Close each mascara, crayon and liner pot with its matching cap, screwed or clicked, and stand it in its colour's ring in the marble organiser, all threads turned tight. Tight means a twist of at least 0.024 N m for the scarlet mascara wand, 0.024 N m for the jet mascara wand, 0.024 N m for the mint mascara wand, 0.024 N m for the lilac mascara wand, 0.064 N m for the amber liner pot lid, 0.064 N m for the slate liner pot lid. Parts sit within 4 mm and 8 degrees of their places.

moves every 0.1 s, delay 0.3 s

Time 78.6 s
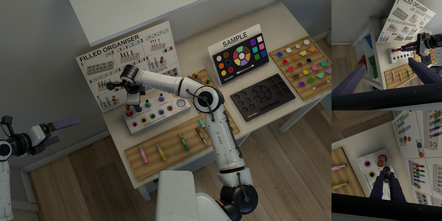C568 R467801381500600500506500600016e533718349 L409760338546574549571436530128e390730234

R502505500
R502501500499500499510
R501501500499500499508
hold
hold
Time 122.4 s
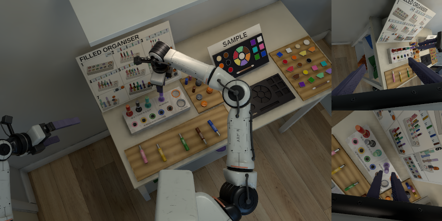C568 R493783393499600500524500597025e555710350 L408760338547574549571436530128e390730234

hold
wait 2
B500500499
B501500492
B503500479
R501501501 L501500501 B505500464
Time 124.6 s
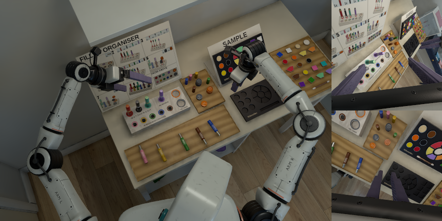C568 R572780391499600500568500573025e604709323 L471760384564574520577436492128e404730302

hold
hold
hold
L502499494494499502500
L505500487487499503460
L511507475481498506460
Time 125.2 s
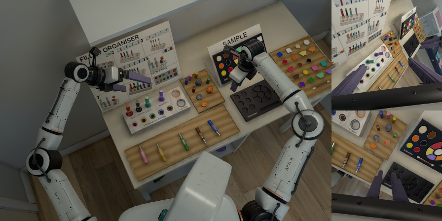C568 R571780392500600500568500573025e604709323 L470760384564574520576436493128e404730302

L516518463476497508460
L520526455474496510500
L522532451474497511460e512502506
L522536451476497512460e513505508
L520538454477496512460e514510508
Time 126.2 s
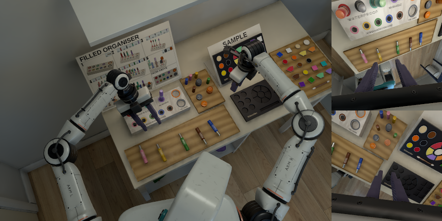C568 R572780391500600500568500573025e604709323 L486784347539586466589475538045e417732309

L506539487495499504500
L503528494
L501518498499500500500
L500509500500500500500
hold
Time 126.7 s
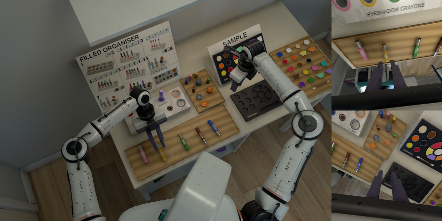C568 R572780392500600500568500573025e604710323 L493809333526582449590499544023e425743312

L500500500
hold
L500501501
L499504501
L499508501
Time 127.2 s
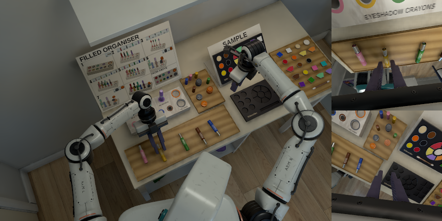C568 R572780392500600500568500573025e604709323 L493814332526582449590500544023e426746312

L500510501
L501510500
L500508499
L499506500500500500477
hold
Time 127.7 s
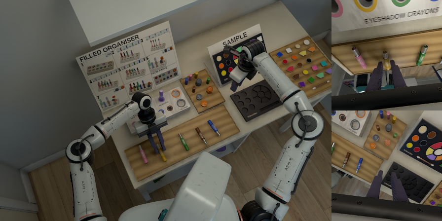C568 R571780392500600500568500573025e604709323 L493817333526582449590500544023e427748312

hold
hold
hold
L500500500
L500498500
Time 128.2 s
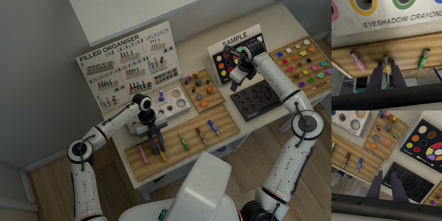C568 R572780392500600500568500573025e604709323 L493819333526582448590500544023e427749312

L500490500501500501500
L500482501503500502500
L498479505509500504500e491477500
L495479509515500507500
L492480514520500510500
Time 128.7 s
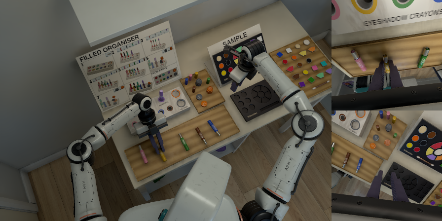C568 R572780392500600500568500573025e604709323 L493818333525582449590500544015e427748312

L490482519523500512500
L487484523526500513500
L485485526529500515500
L483486530533500516500e503465496
L482487532535501517500
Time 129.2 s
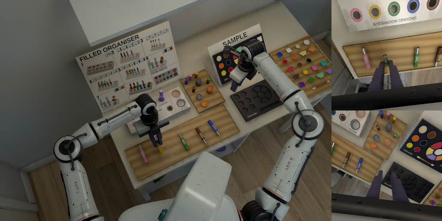C568 R572780391500600500568500573025e604709323 L489806340509598482590500544015e420729310

L481488533535500518500
L482490533535500518500
L484494530533500517500
L488497524529500514500e531503509
L492503516520500509500e524506507
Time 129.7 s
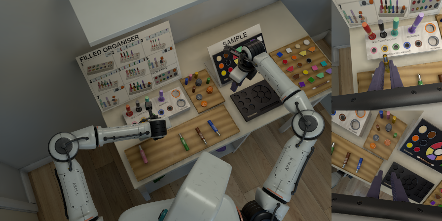C568 R572780391500600500568500573025e604709323 L480799355481590539590500544015e424716309

L495506509510500505500
L497505504504500502500
hold
hold
hold
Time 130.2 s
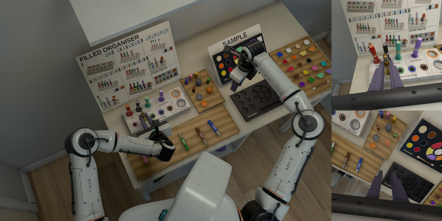C568 R572780391500600500568500573025e604709323 L474799367464558573590500544015e436717313

L500503500
L500506500
L500509500
L500512500
L500514500
L500515500
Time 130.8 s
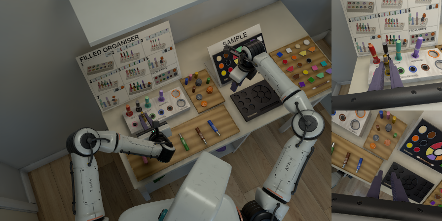C568 R572780392500600500568500573025e604709323 L473801367464557573590500544015e437718313

L500513500
L500511500
L500507500
L500504500499500500510
L500502500499500500508
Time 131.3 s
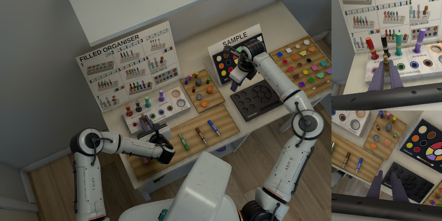C568 R572780392500600500568500573025e604709323 L473808367464558573590500544015e438724315

hold
hold
hold
hold
hold
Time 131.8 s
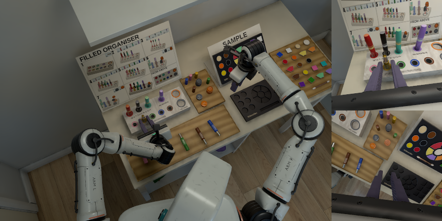C568 R572780392500600500568500573025e604709323 L473810367464558573590501544025e438725315

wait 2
L503495493e505495500
L506490485498500499500e502490499
L507492480488500494500e485486495
L503498477475500490500e469485491
L500502474468500487500e458488487
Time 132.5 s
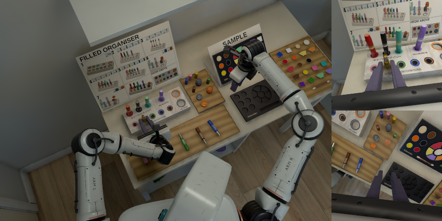C568 R571780392500600500568500573025e604709323 L474809365464558573590501544023e439723315

L499504473465500484500e458497486
L499506472464501483500
L498505472464501483500
L498505473466501484500
L498504475469501485500
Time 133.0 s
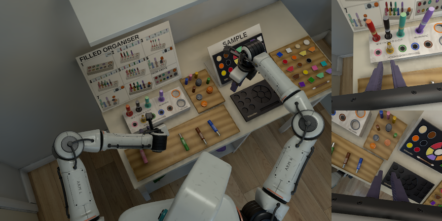C568 R572780391500600500568500573025e604709323 L475808351481593533590503543023e419720308

L498504476472500486500
L498504478474500487500
L497504481476501488500
L498505484479501490500
L499507489485500493500
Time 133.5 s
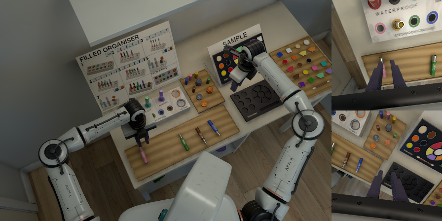C568 R572780392500600500568500573025e604709323 L474811338508597479591502540023e412730306

L499509493492500496500e505509502
L499506497497500499500
hold
hold
hold
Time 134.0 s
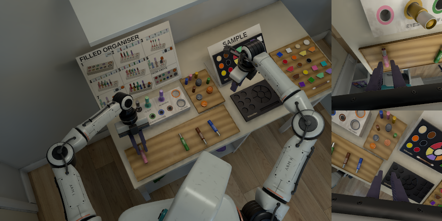C568 R571780392500600500568500573025e604709323 L473814330523582447592499539023e414741307

L499504500
L499509501
L500511501
L500510500
L500507500
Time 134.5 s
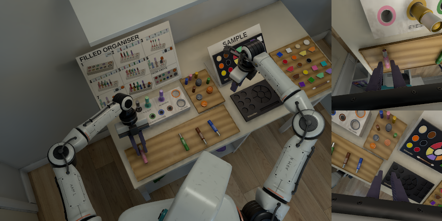C568 R572780391500600500568500573025e604709323 L473816330523582448592500539023e414741307

L500505500500500500477
L500503500
hold
hold
hold
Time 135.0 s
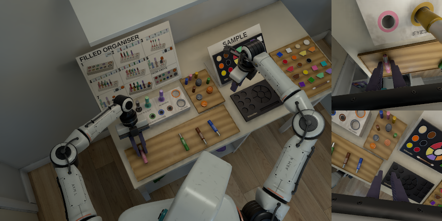C568 R572780392500600500568500573025e604709323 L473820331523582447592500539023e415744308

hold
L500498500
L500491501501500501500
L500484501503500502500
L499484504508500504500
L497487507514500507500
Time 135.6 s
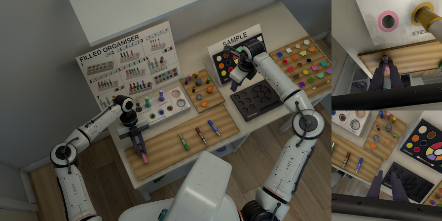C568 R572780392500600500568500573025e604709323 L473819331523582447592500539015e415744308

L496488509518500509500
L496489511520499509500e489472493
L496489514522499510500
L495488516523499511500
L494487518525500512500
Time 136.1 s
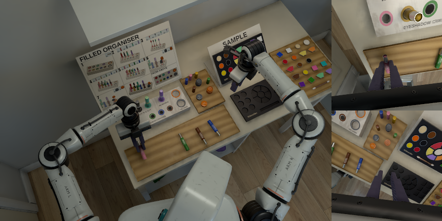C568 R572780391500600500568500573025e604709323 L471811335510596473592501540015e409731305

L493486520528500514500
L493485523532499516500
L492484526535499516500
L492483528536499516500e528484510
L492483528536499515500e535492514
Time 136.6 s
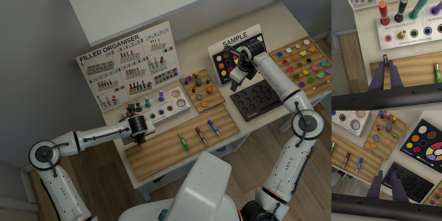C568 R571780392500600500568500573025e604709323 L468804344488598519591503542015e409720303

L494487527529500512500e531500513
L495494525521500509500
L496505517511500505500
L498511508
L499509503
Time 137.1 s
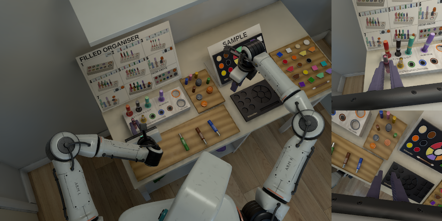C568 R572780391500600500568500573025e604709323 L464797360464560572590500544015e426714310

hold
hold
hold
L500502500
L500505500
L500509500
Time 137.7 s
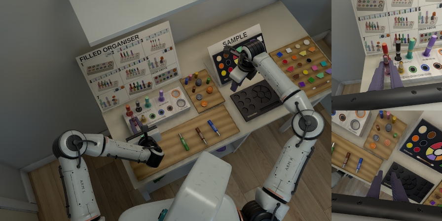C568 R572780392500600500568500573025e604709323 L463800362464558573590500544015e427717311

L500512500
L500513500
L500514500
L500513499
L500511500
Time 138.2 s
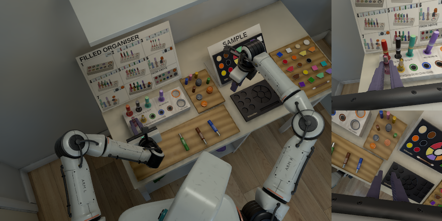C568 R572780392500600500568500573025e604709323 L463805362464558573590500544015e428721312

L500508500e498512501
L500504500500500500510e495511500
L500502500500500500508e497506500
hold
hold
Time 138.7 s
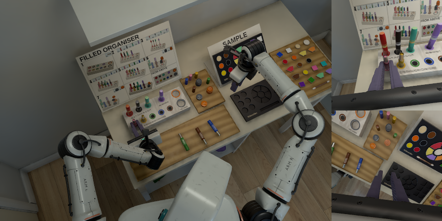C568 R571780392500600500568500573025e604709323 L463810362464558573590500544015e427727313

hold
hold
hold
hold
hold
hold
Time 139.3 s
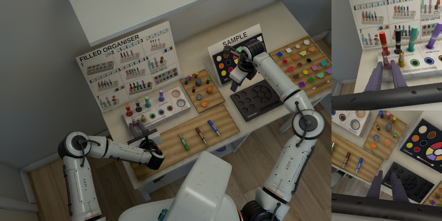C568 R572780391500600500568500573025e604709323 L464810362464558573590500544025e427728313

hold
R499498499502492501500 L503493492
R497497497504483501500 L507486484500500499500
R494497493505474501500 L506477483500500493500
R490499489507467502497 L501471486500500487500
R488501486508464501500 L495471490499499484500e460478479
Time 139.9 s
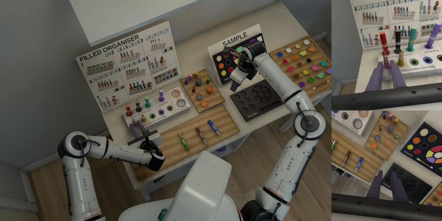C568 R571779391499600502561499579025e605709323 L465808360464558573590500544023e427727313

R487504483509465500500 L490473492498499483500e455480472
R486506482509465499500 L488476493497499483500e454486468
R485507481509464498500 L486479494497499484500
R484509480510464497500 L485482495497498485500
R484511480511464496500 L484483495496498485500
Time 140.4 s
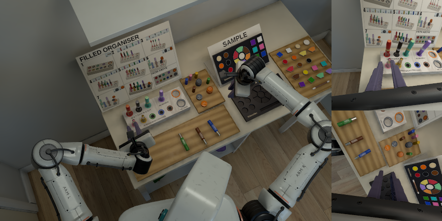C568 R564780383492598516495483599022e617711314 L462792353482568571586475545023e405716300

R483512479512463495500 L483484495496498484500
R482513477512462494500e513507488 L482484495496498484500
R482515475514462492500e511507489 L480483495494498483500
R481517475515461491500e510509491 L478482495493498482500
R480521473516459488500e507509495 L474481494491497480500
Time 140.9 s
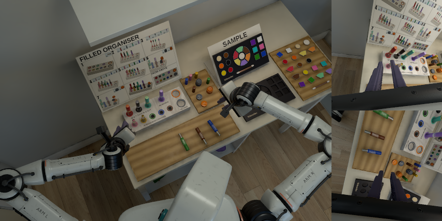C568 R556786372485595528436469571022e625715309 L454783350500575566574456550023e387716282

R479524473518458486500e505509498 L471480494489496479500
R479528473518459486500e502516502 L470480493488496478500
R482531475517463486500e499521506 L471480493487496478500
R486531481515471488500e496523509 L472482494487496480500
R489529487511480491500e496522510 L474484494487497482500
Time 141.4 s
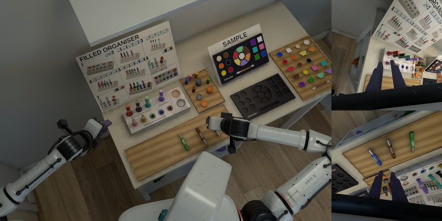C568 R545797358478587543403479494022e629719305 L440773347526580554551441563023e375722255

R494524492505489496500e497520505 L476486494486497484500
R497518497e498518502 L478487495487497486500
R499510500500500500500 L483490497490498490500
R500503500 L488494498494499494500
L494497499497500497500
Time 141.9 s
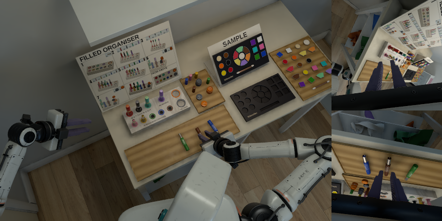C568 R539813350473582550412500453022e627731309 L425763344551578537525445580023e373725247

L498499499
hold
hold
R500504500
R500509501
R500511501
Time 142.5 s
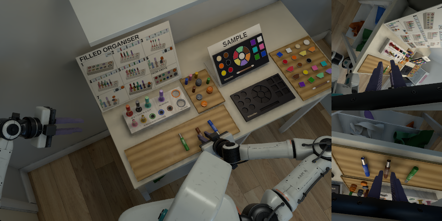C568 R539814350473582550412500453022e627733310 L420760343558576531520450584023e373725249

R500510500
R500508500
R500505500500500500478
hold
hold
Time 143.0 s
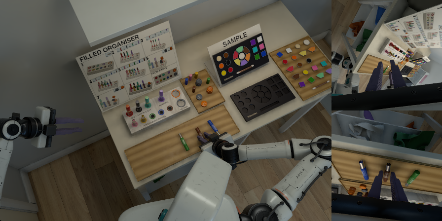C568 R538818350473582550412500453022e626736311 L420760343558576531520450584023e373725249

R500500500
hold
hold
R500498500
R500491500501499499500
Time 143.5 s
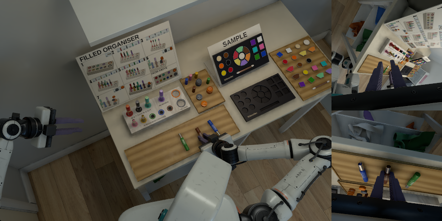C568 R538820350473582550412500453014e626736311 L420760343558576531520450584023e373725249

R499482501503495496500
R495478506509485487500e491484510
R490477510514474478500e479478520
R485480514516469472500e469474527
R482483517516468469500e459472530
R480485519516469468500e455471528
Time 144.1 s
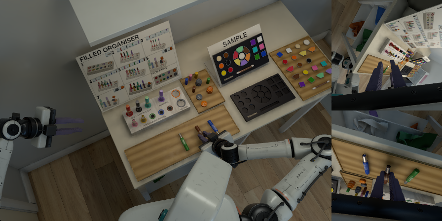C568 R538813351475581553418511444014e625732312 L420760343557576531520450584023e373725249

R479488518514470469500e453472522
R479490518512471469500e452472517
R479490519511473469500e451474513
R479491519511474468500e450477509
R479493518510474467500e455486506
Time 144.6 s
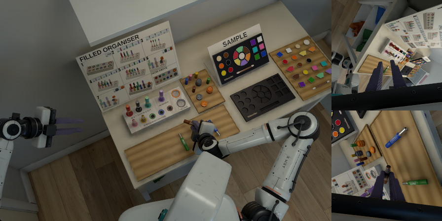C568 R528804360485575564484562423014e603717326 L420761343557576531520450584023e373725249

R478493518509474466500e456489503
R477494519508475465500e453487500
R478495519507475464500e458495500
R478497518506476464500e462500499
R481499516505479467500e469507500
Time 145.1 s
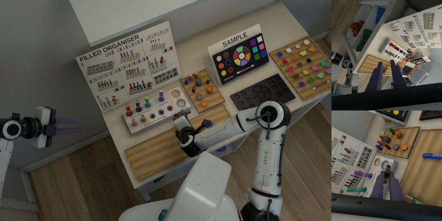C568 R514799372496567575567557453014e571705331 L420760343557576531520450584023e373725249

R484501513504483471500e474509500
R489503510503488481500e482508500
R493505506502494490500e489508501
R496504503501497496500e497506502
hold
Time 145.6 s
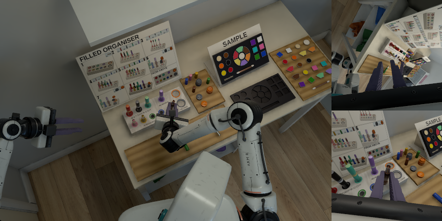C568 R504798381505559581599506490014e555708331 L420760343557576531520450584023e373725249

hold
hold
R501502500
R502505500
R501509500
